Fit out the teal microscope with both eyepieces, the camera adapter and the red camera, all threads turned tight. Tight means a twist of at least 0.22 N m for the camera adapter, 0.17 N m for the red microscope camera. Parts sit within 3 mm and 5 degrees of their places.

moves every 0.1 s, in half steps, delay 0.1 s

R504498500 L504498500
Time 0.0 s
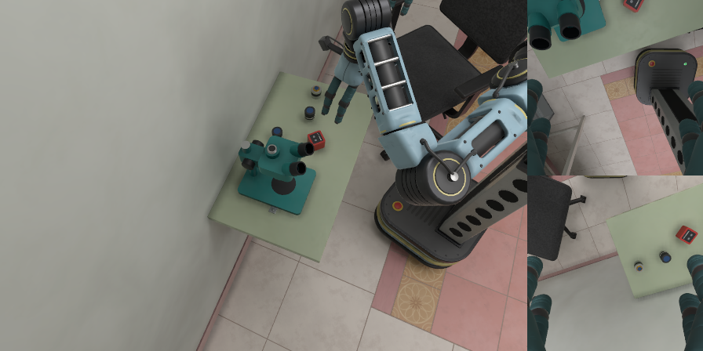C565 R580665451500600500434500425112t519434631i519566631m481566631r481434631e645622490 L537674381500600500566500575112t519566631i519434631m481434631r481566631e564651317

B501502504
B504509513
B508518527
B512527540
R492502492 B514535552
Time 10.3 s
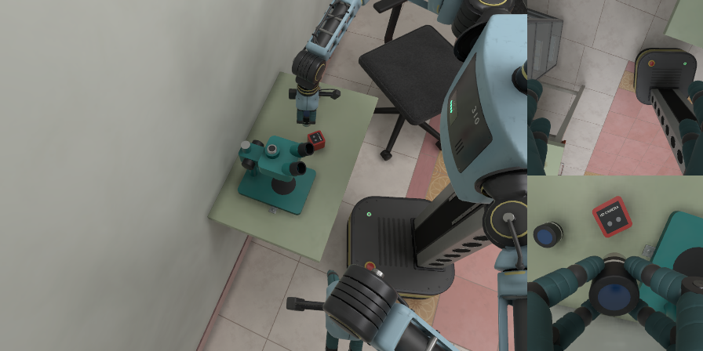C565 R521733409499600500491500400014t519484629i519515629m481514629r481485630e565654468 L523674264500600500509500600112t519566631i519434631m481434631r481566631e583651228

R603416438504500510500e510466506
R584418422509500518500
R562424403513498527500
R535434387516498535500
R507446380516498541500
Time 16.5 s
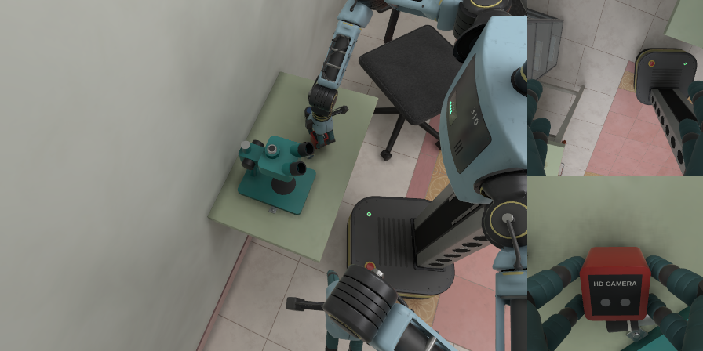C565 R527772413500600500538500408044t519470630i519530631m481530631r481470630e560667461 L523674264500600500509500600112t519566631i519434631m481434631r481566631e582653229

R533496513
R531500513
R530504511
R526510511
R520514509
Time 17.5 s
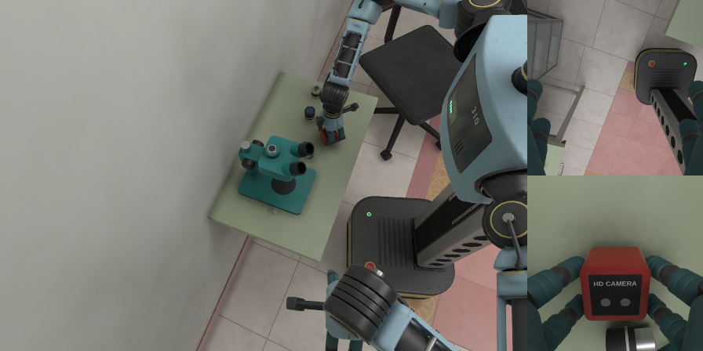C565 R535775417500600500538500408044t519470630i519530631m481530631r481470630e565669465 L523674264500600500509500600112t519566631i519434631m481434631r481566631e582652229

hold
Rt500512498i500480495m500480495r500520495
Rt500504500i500493499m500493499r500507499
Rt500499500i500501500m500501500r500499500
Rt500497500i500503500m500503500r500497500
Rt500495500i500505500m500505500r500495500
Rt500494500i500506500m500507500r500493500
Rm500505500r500495500
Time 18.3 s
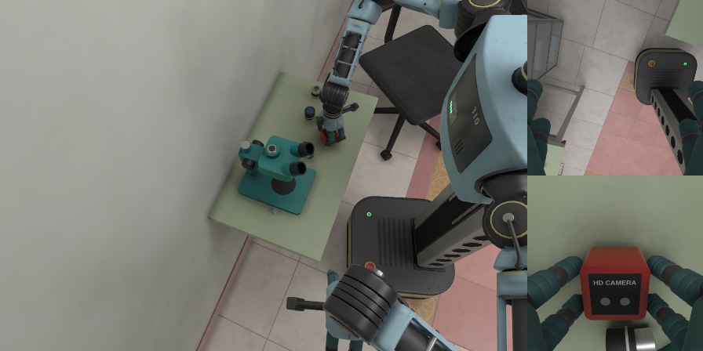C565 R535775417500600500538500408052t519466630i519534631m481534631r481466631e565669465 L523674264500600500509500600112t519566631i519434631m481434631r481566631e582652229

hold
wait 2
R502494500
R502474500
R500452500500504498500
R490440498496522492500
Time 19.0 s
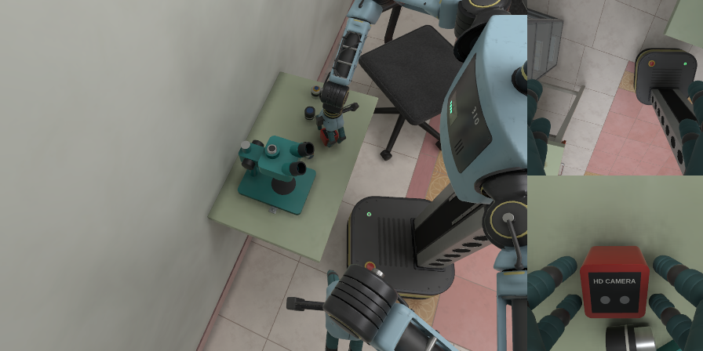C565 R535773416500600500538500408060t519462630i519538631m481538631r481462631e566668466 L523674264500600500509500600112t519566631i519434631m481434631r481566631e582652229

R476442493495542484500
R464462492491562476500
R456482490489572470500
R454498488489578468500e469514471
R452502488489578470500
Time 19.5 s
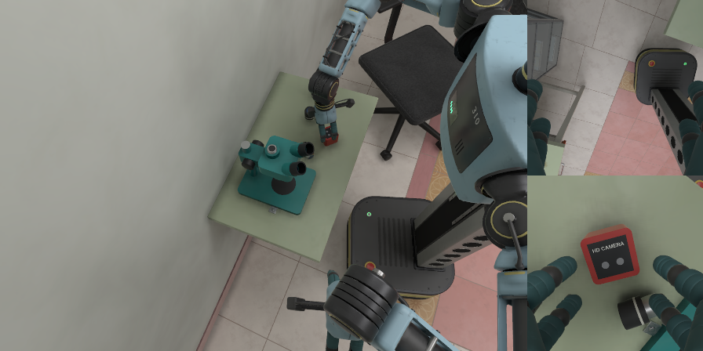C565 R528765415515598492497492400060t519462630i519538631m481538631r481462631e563667465 L523674264500600500509500600112t519566631i519434631m481434631r481566631e582652229

R454504488489578470500
R454504490487578469500
R456506490487580469500
R456506490489578470500
R458506490489578472500
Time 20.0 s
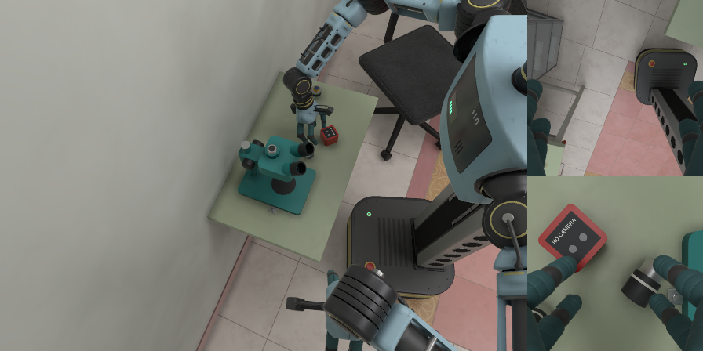C565 R520766412526593474447491415060t519462630i519538631m481538631r481462631e559672459 L523674264500600500509500600112t519566631i519434631m481434631r481566631e582652229

R460506490489572472500e487524473
R466504491491562478500
R474502495493548482500
R486500497496528490500
R494500500498514496500
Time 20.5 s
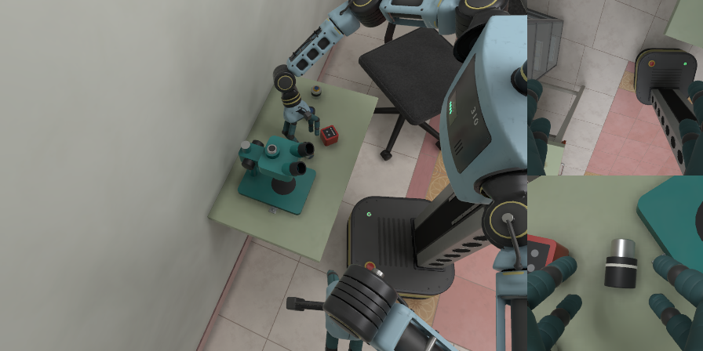C565 R512766410527586456415500448060t519462630i519538631m481538631r481462631e557677455 L523674264500600500509500600112t519566631i519434631m481434631r481566631e582652229

hold
R502500500
hold
hold
R504510498
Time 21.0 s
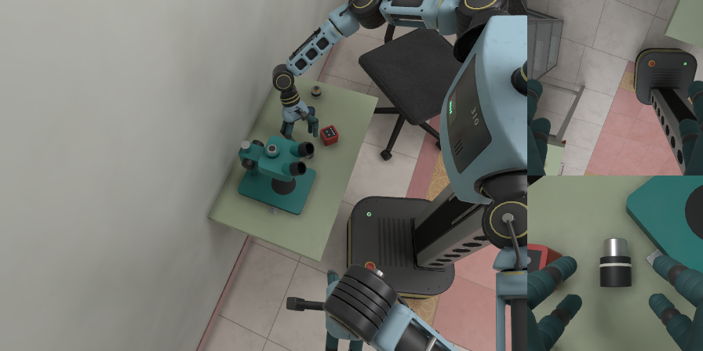C565 R511767410526585455413500451060t519462630i519538631m481538631r481462631e557677455 L523674264500600500509500600112t519566631i519434631m481434631r481566631e582652229

R504522496
R506534492
R506538490500498502500
R506538490
R506536490
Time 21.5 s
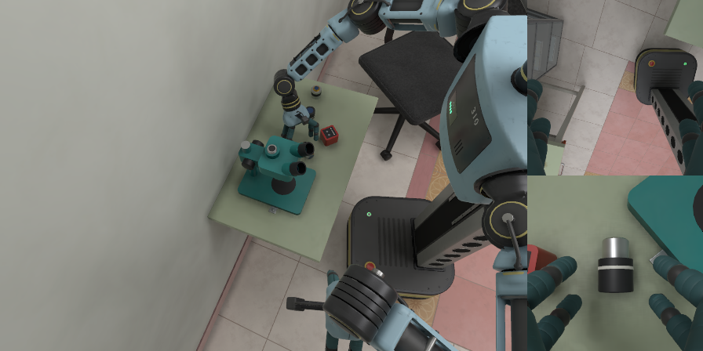C565 R512773408526585455413500450060t519462630i519538631m481538631r481462631e557681452 L523674264500600500509500600112t519566631i519434631m481434631r481566631e582652229

R506530494
R506524494
R506520496
R504518496
hold
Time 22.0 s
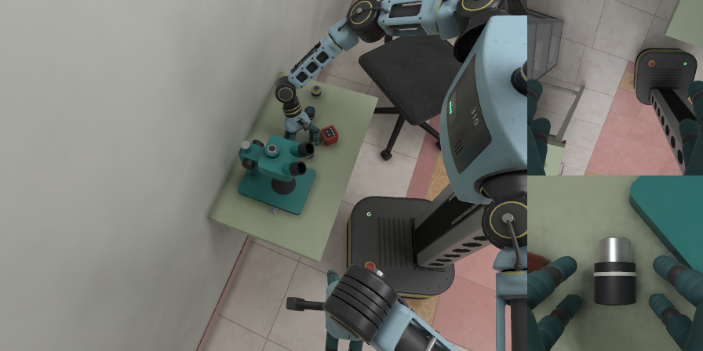C565 R513778407526585455413500450060t519462630i519538631m481538631r481462631e557684449 L523674264500600500509500600112t519566631i519434631m481434631r481566631e582652229

hold
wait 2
R502502504t500512500i500488500m500488500r500512500
R500504506
Rt500512500i500488500m500488500r500512500
Rt500507500i500492500m500492500r500508500
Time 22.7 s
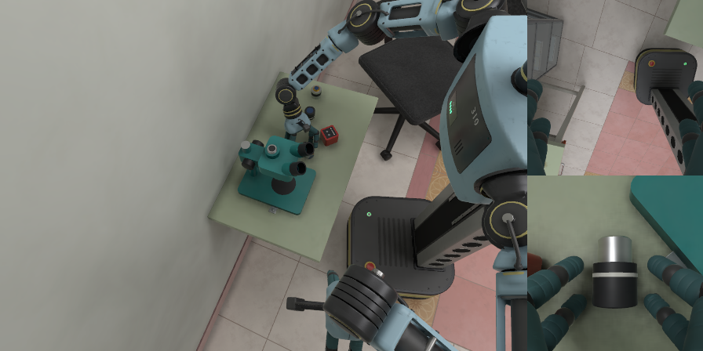C565 R513779407526585455413500450041t519472631i519529631m481530631r481470631e557685448 L523674264500600500509500600112t519566631i519434631m481434631r481566631e582652229

Ri500493499m500493499r500508499
Rt500510498i500484496m500483496r500517496
Rt500516495i500476491m500475491r500525491
R502498502t500516495i500476491m500476491r500525491
R502486502
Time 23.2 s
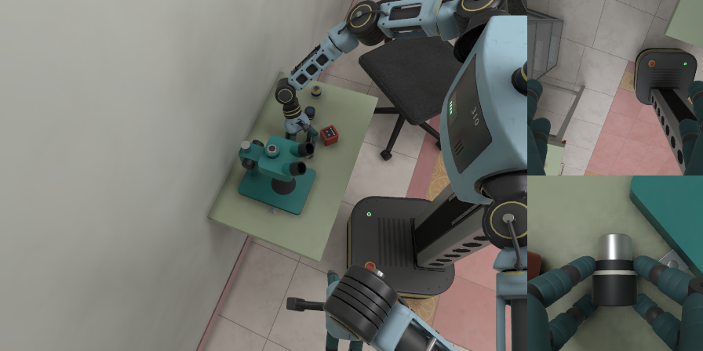C565 R513779407526585455413500450026t519479630i519521630m481522630r481478630e557685447 L523674264500600500509500600112t519566631i519434631m481434631r481566631e582652229

R504470500t500514495
R504454500t500509497i500485495m500485495r500515495
R508448498e501464528
R508448500t500510496i500483494m500483494r500517494
R508452498t500512496i500481493m500481493r500519493
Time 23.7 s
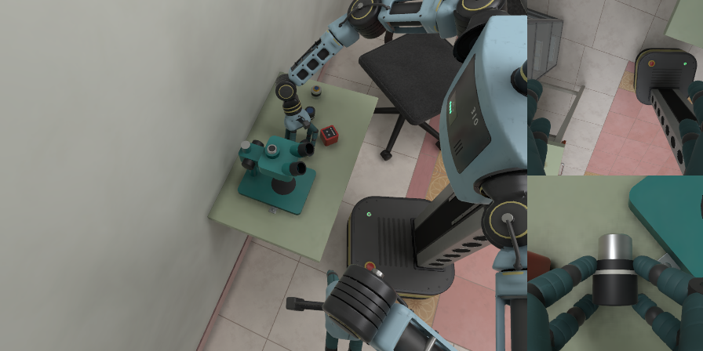C565 R513773407525586455413500450027t519479630i519522630m481522630r481478630e557679453 L523674264500600500509500600112t519566631i519434631m481434631r481566631e582652229

R508456498t500514495i500478491m500478491r500522491
R508460498i500477491m500477491r500523491
hold
R504484500
hold
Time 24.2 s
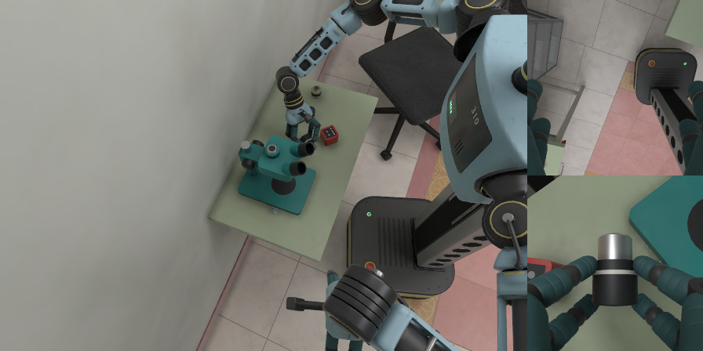C565 R514765406525586455413499450026t519479630i519521630m481522630r481478630e559675457 L523674264500600500509500600112t519566631i519434631m481434631r481566631e582652229

hold
hold
R508496494506494508500
R515494487511490519500
R523488479521482531500
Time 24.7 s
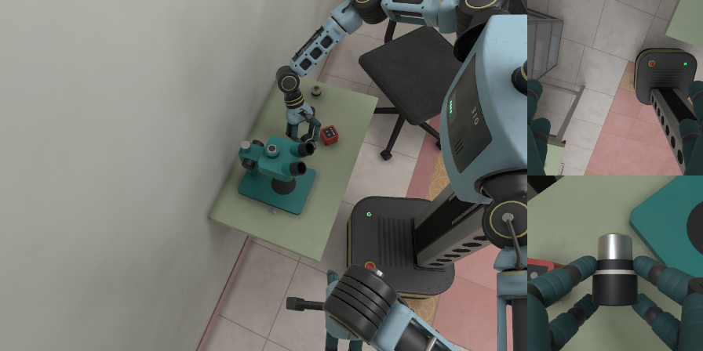C565 R515764406523587458414498448026t519479630i519521630m481522630r481478630e559674458 L523674264500600500509500600112t519566631i519434631m481434631r481566631e583652229

R527484473524478539500
R531482471528474545500e499448518
R533480467528472547500e495450512
R534478465530470549500e492458504
R534478465530470549500
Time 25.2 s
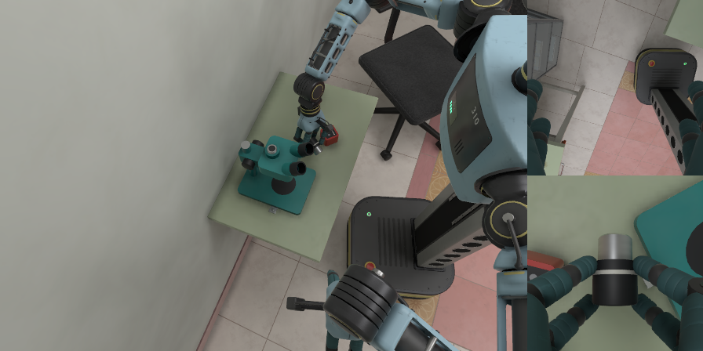C565 R520762400500598478428485432026t519479630i519521630m481522630r481478630e559665462 L523674264500600500509500600112t519566631i519434631m481434631r481566631e582652229

R534478465530472549500
R532476465530472549500
R530474465530472549500
R528474465530472551500
R528472465530472551500
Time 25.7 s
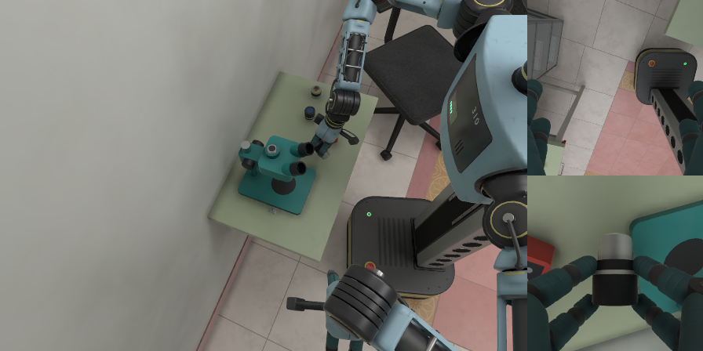C565 R526757394469595497450481416026t519479630i519521630m481522630r481478630e557664459 L523674264500600500509500600112t519566631i519434631m481434631r481566631e582652229

R528470465530472551500
R526466465530472551500e474540451
R526466465532474551500e474548445
R524462465532474551500
R524458465532474551500
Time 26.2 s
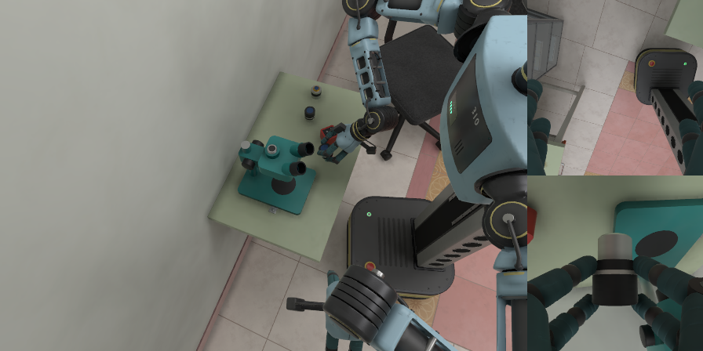C565 R530749386434574507477488403026t519479630i519521630m481522630r481478630e551672449 L523674264500600500509500600112t519566631i519434631m481434631r481566631e582652229

R520454465532474551500
R518450465532476551500e485544433
R514440465532476551500e498550446
R511432466532478551500e506550458
R506418464532478553500e528564489
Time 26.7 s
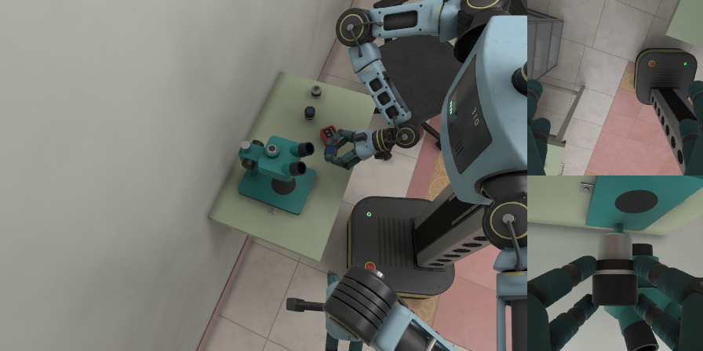C565 R533738379412547507494504400026t519479630i519521630m481522630r481478630e548680436 L523674263500600500509500600112t519566631i519434631m481434631r481566631e582652229

R498404464532478553500e547572514
R491394466534480554500e553566526
R485390467534480556500e537542520
R479402473534480554500e521518515
R473424477532480551500e513504519
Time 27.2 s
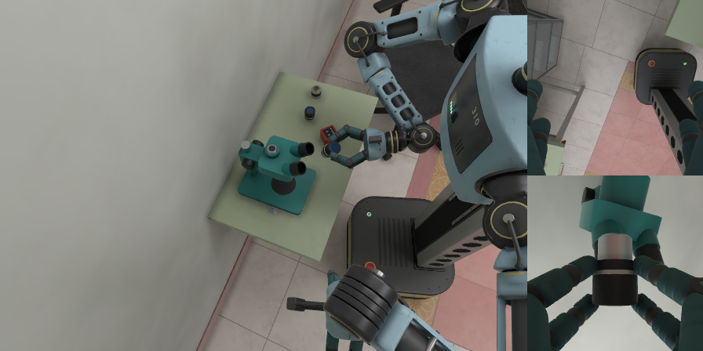C565 R530717371401512499504526404026t519479630i519521630m481522630r481478630e556691439 L523674264500600500509500600112t519566631i519434631m481434631r481566631e582652229

R468464493526482543500e517502529
R466496505519486533500e521504531
R476512509511490519500e517504525
hold
hold
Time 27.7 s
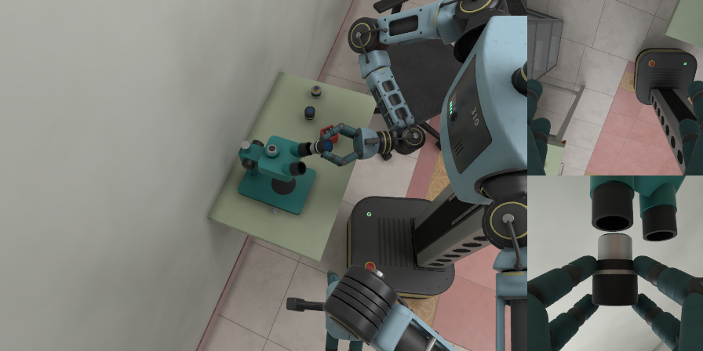C565 R524713370401491490505539408026t519479630i519521630m481522630r481478630e559692443 L523674264500600500509500600112t519566631i519434631m481434631r481566631e582653229

Rt499509498i501485495m501485495r501515495
R502500502502500500500i501485495m501485495r501515495
Ri501485495m501485495r501515495
Ri501485495m501485495r501516495
R502500502500500502500
R502498502
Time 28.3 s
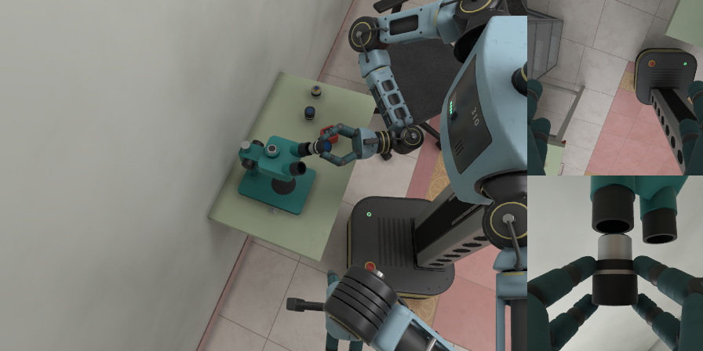C565 R524713370401491490505540409027t518478630i519521630m481522630r481478630e559692444 L523674264500600500509500600112t519566631i519434631m481434631r481566631e582653229

hold
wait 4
R502500504
hold
hold
hold
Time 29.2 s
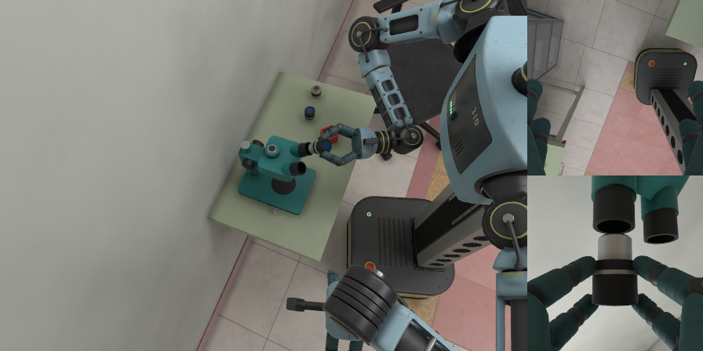C565 R524713370401490490505540409027t518478630i519521630m481522630r481478630e559692444 L523674264500600500509500600112t519566631i519434631m481434631r481566631e582653229

hold
R500500502
R498502504500502498500e512506507
R494504504e516510509
R494506506e520512511
R494508506e518512511
R494508506e518510511
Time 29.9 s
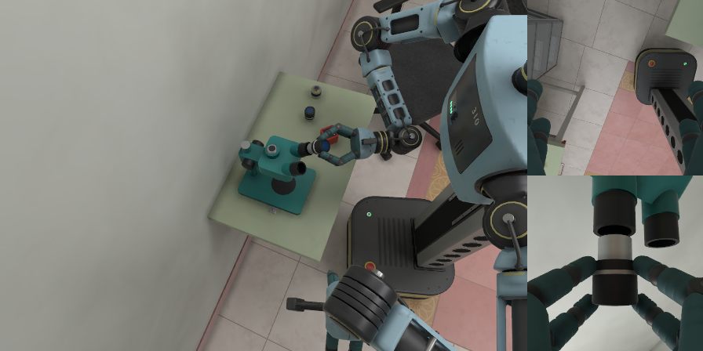C565 R523714371401491491505540409027t518478630i519521630m481522630r481478630e562693445 L523674264500600500509500600112t519566631i519434631m481434631r481566631e582652229

R494510506e516510511
R494508506e516510509
R494508506t500511496i501484494m501483494r501517494
R494508506t500512496i501481493m501481493r501520493
R494508506t500514495i501478492m501478492r501522492
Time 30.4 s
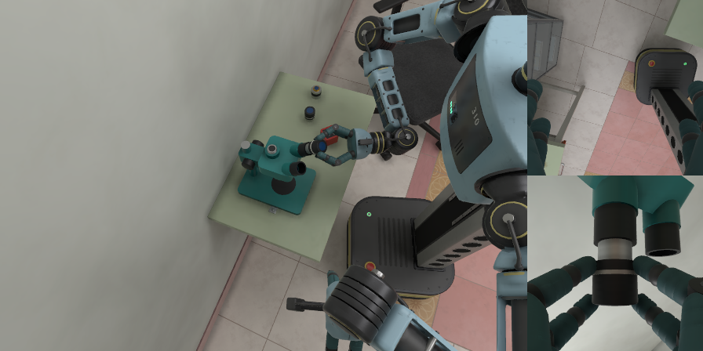C565 R521716371401491491505540409026t519479630i519521630m481522630r481478630e564695447 L523674264500600500509500600112t519566631i519434631m481434631r481566631e582652229

R494510506t500515495i501477491m501477491r501523491
R494508506i501477491m501477491r501523491
R494508506i501477491m501477491r501523491
R494508506
R496508504
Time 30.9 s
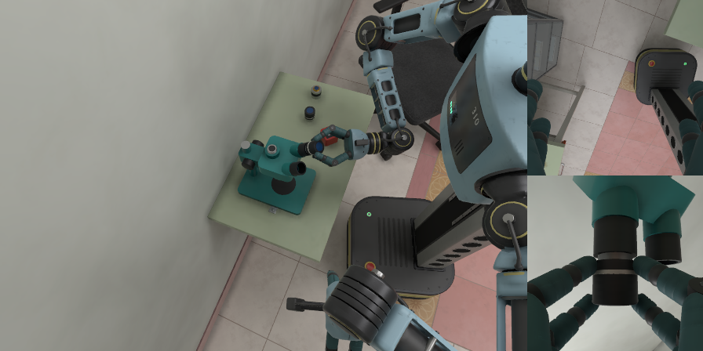C565 R519718372401491491505540409026t519479630i519521630m481522630r481478630e565695447 L523674264500600500509500600112t519566631i519434631m481434631r481566631e582652229

hold
R502500502
hold
hold
hold
Rt500507497i500488496m500488496r500512496
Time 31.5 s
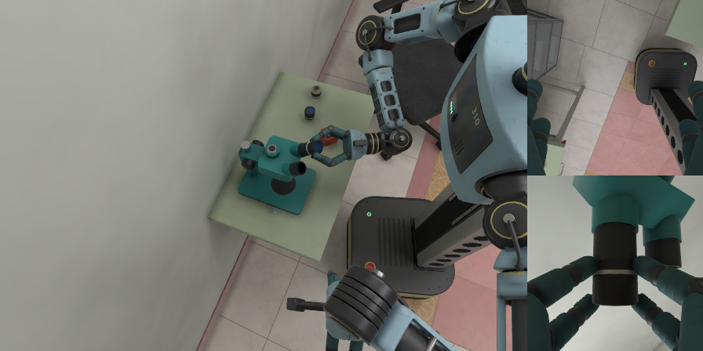C565 R519719372401491491505540409027t519479630i519522630m481522630r481478630e565695447 L523674264500600500509500600112t519566631i519434631m481434631r481566631e582652229

Rt500499500i500499500m500499500r500499500
Rt500498500i500502500m500502500r500498500
Rt500496500i500504500m500504500r500496500
Rt500496500i500504500m500504500r500496500
Rr500497500
Ri500502500
Rt500498500i500502500m500502500
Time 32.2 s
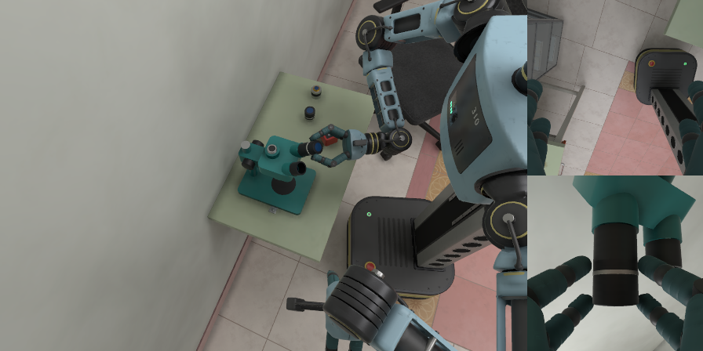C565 R519719372401491491505540409039t519472630i519528631m481528631r481472630e565695447 L523674264500600500509500600112t519566631i519434631m481434631r481566631e582652229

Ri500502500r500499500
R504500500t500498501
R518494501r500499501
R540488498i500501501m500501501e520514505
R554498508496504490500e536522512
R551526524491510472500
R536558544486518453500
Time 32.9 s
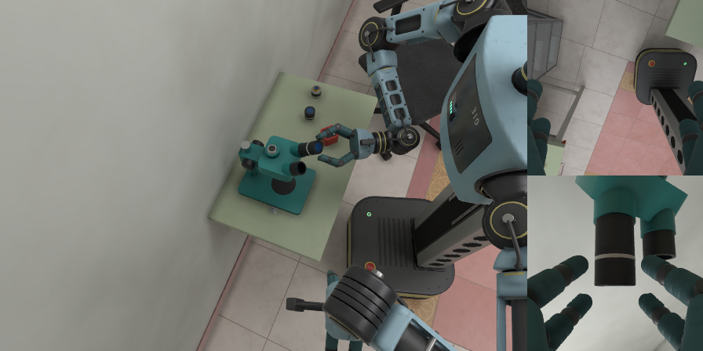C565 R526719373400497493505539408041t519471631i519529631m481529631r481471631e569698449 L523674264500600500509500600112t519566631i519434631m481434631r481566631e582652229

R516580555484522443500
R503590562483522439500
R495590566483522437500
R493586572483524435500
R491576576483524435500e516466547
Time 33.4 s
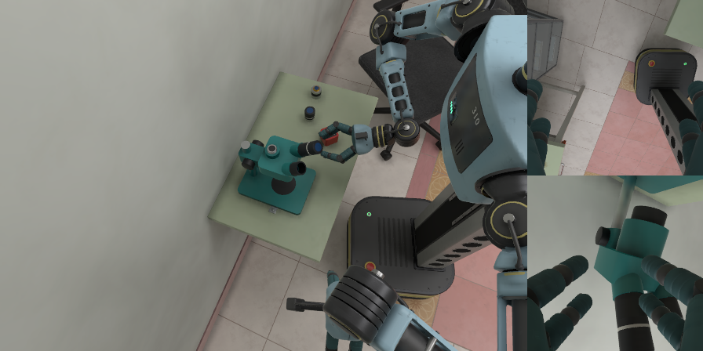C565 R527738386408538506504525403041t519471631i519529631m481529631r481471631e576697456 L523674264500600500509500600112t519566631i519434631m481434631r481566631e582652229

R490568582483524437500e514454551
R488558588481524437500
R486548595481524437500
R484538601481524435500
R481524609481522435500
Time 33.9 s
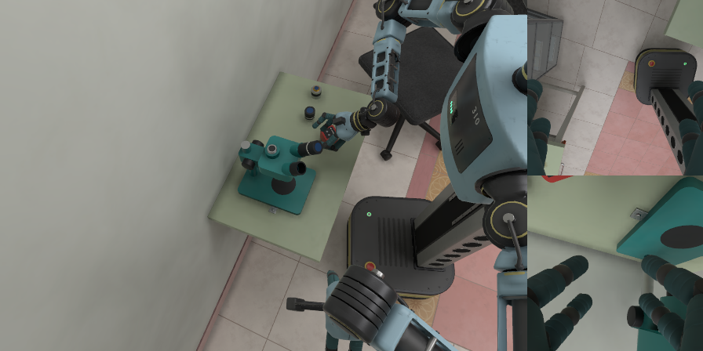C565 R524751404435575512496513401041t519471631i519529631m481529631r481471631e580686467 L523674264500600500509500600112t519566631i519434631m481434631r481566631e582652229

R479510617481522435500
R477500623479524437500
R474494627479524437500
R475504621479524439500
R477528609479522441500
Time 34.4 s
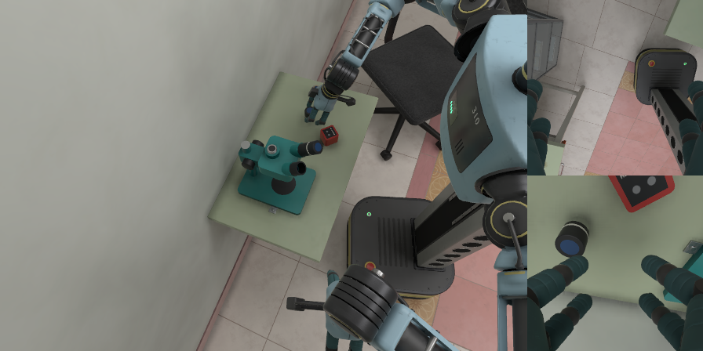C565 R519753431481598506482503402041t519471631i519529631m481529631r481471631e584673475 L523674264500600500509500600112t519566631i519434631m481434631r481566631e582652229

R484550583482518453500
R492564550487512467500
R499554520
R502534504
R504514500
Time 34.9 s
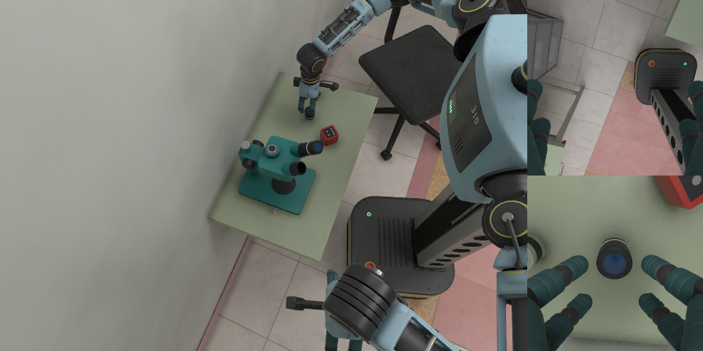C565 R518764440499600499475499403041t519471631i519529631m481529631r481471631e580676472 L523674264500600500509500600112t519566631i519434631m481434631r481566631e582652229

hold
hold
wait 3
R502498498
hold
hold
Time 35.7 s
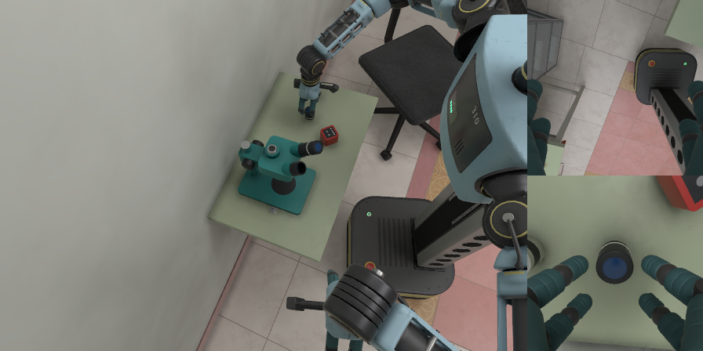C565 R518764440499600500475500403041t519471631i519529631m481529631r481471631e580676472 L523674264500600500509500600112t519566631i519434631m481434631r481566631e582652229

hold
R502510500500500498500
R504520500
R506528500
R506530500
R504532498
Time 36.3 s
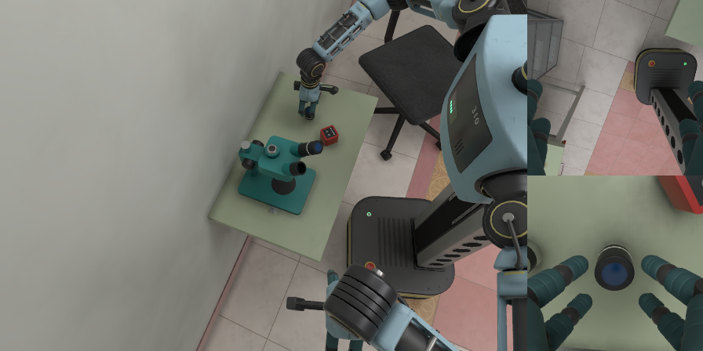C565 R518768439500600500475500403041t519471631i519529631m481529631r481471631e579678471 L523674264500600500509500600112t519566631i519434631m481434631r481566631e582652229

R504532500
R502532500e488510489
R502528500
R502520500500500500500
hold
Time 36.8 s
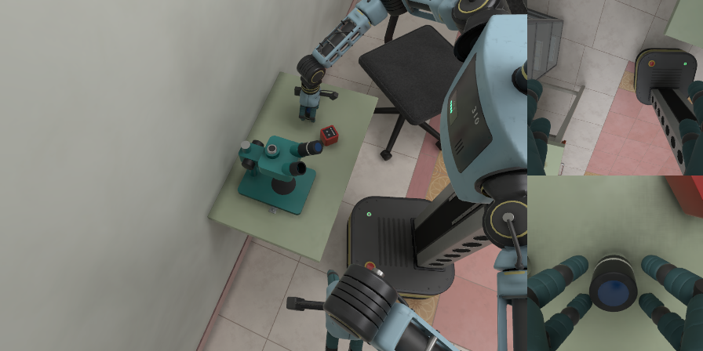C565 R519774439500600500475500403041t519471631i519529631m481529631r481471631e577680469 L523674264500600500509500600112t519566631i519434631m481434631r481566631e582652229

hold
hold
hold
Rt500512500i500487500m500487500r500513500
hold
Rt500509500i500491500m500491500r500509500
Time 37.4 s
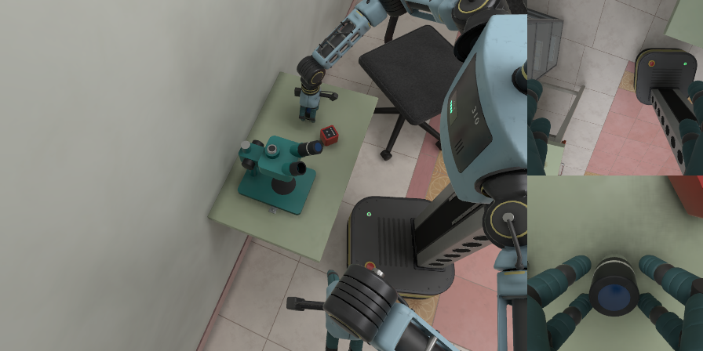C565 R519774439501600500475500403025t519479631i519521632m481521632r481479632e577680469 L523674264500600500509500600112t519566631i519434631m481434631r481566631e582652229

Rt500505498i500491497m500491497r500509497
Rt500511496i500483493m500483493r500517493
Rt500516493i500475488m500475488r500525488
R502484500t500516494i500476489m500476489r500524489
R500458500t499514494
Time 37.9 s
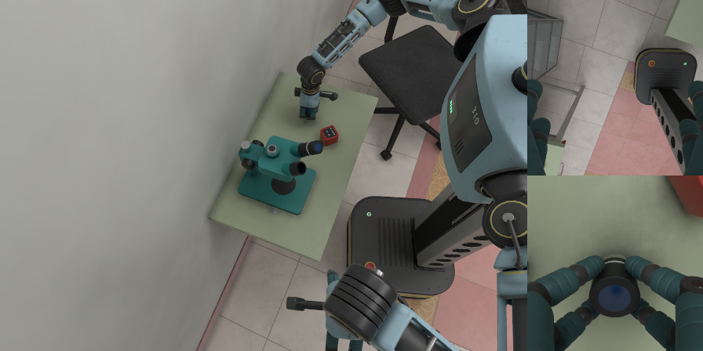C565 R519774439501600500475500403014t520485630i519515630m481515630r481485630e577680469 L523674264500600500509500600112t519566631i519434631m481434631r481566631e582652229

R504424494r500523489
R513396485
R528388463
R547394438
R562410417
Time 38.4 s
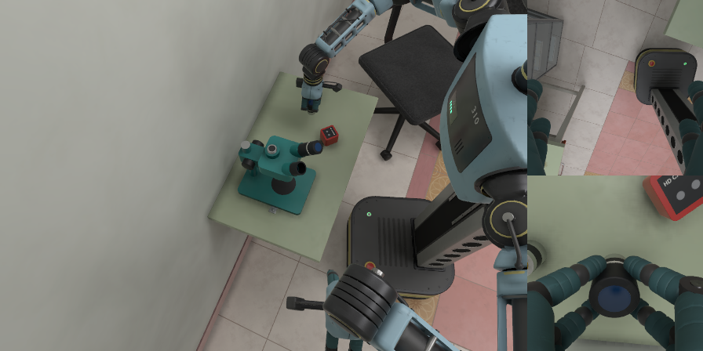C565 R523753433500600500475500403012t520486630i519514630m481515630r481485630e581673474 L523674264500600500509500600112t519566631i519434631m481434631r481566631e582652229

R570422403
R575428397
R575432395
R577432395e472498489
R577432393
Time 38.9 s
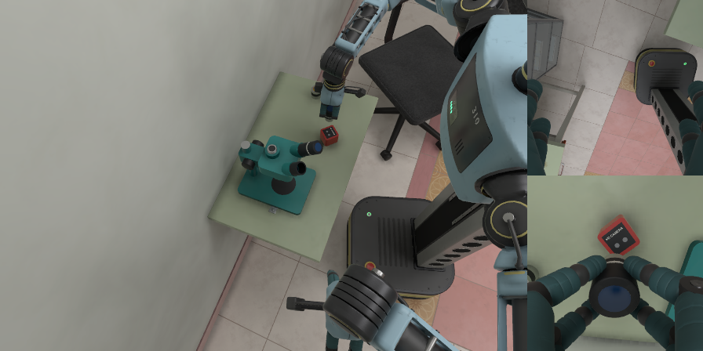C565 R538739412500600500475500403012t520486630i519514630m481515630r481485630e581671474 L523674264500600500509500600112t519566631i519434631m481434631r481566631e582652229

R575432393
R573432391500500500500
R565430389502500504500
R553430384503500512500
R531428381507502520500e383514389
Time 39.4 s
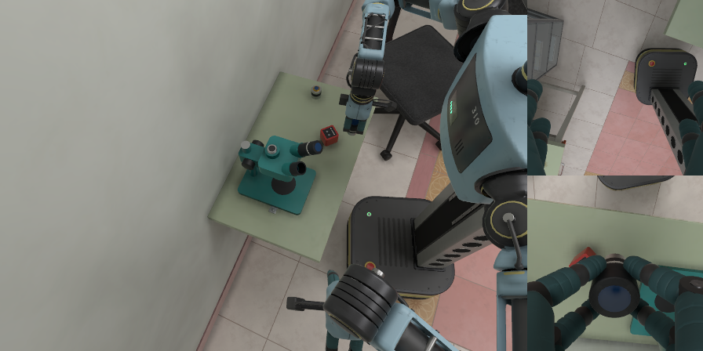C565 R550726391497600502475501403012t520486630i519514630m481515630r481485630e567674465 L523674264500600500509500600112t519566631i519434631m481434631r481566631e582652229

R505430380511502530500e370480366
R479438387514502539500e374442354
R458448400516502543500e394410361
R444458417516502545500e424400371
R435466431516502547500e447396382
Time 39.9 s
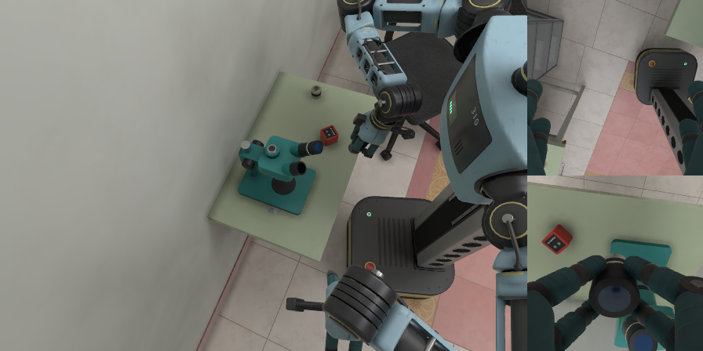C565 R545714369472595512473504404012t520486630i519514630m481515630r481485630e543664437 L523674263500600500509500600112t519566631i519434631m481434631r481566631e582652229

R429470439516500547500e467398388
R425472441516500547500e481398387
R420476442516500547500e495400388
R416482446516502547500e505412392
R420498460514502539500e508446416
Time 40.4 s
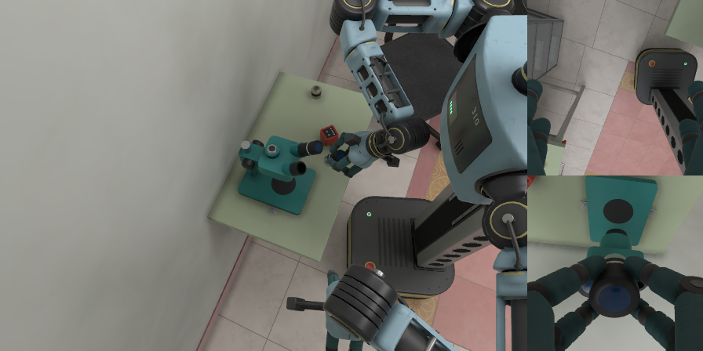C565 R528709357443579524470507405012t520486630i519514630m481515630r481485630e539643414 L523674264500600500509500600112t519566631i519434631m481434631r481566631e582653229

R433514481509500526500
R452522500
R474518507
hold
hold
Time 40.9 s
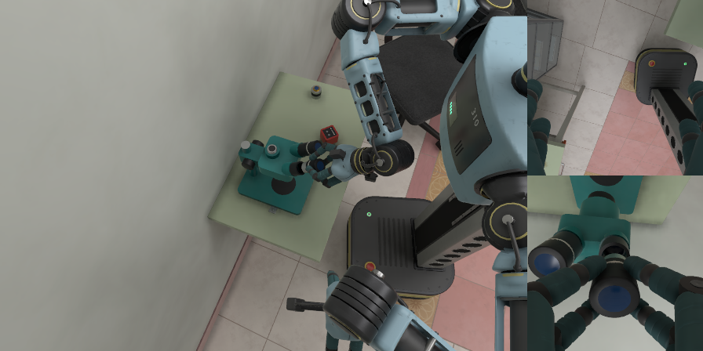C565 R518711355435571527469508405012t520486630i519514630m481515630r481485630e540641408 L523674264500600500509500600112t519566631i519434631m481434631r481566631e582653229

hold
hold
hold
hold
R504500504
